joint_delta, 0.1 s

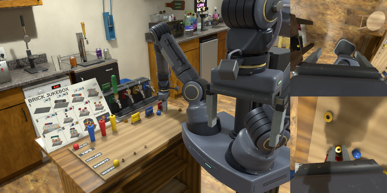R joints 54 23 -42 115 31 31 107, 68 -553 29, 0 0 -100, 68 74 0, 20. L joints -18 -5 -21 79 -22 104 17, 331 369 429, 0 0 -100, 42 -91 0, 110. Torso joints 514. Base. Camera 631 677 674, -31 -87 -38, -93 36 -8

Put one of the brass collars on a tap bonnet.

R439442446494416549530493 B500500500
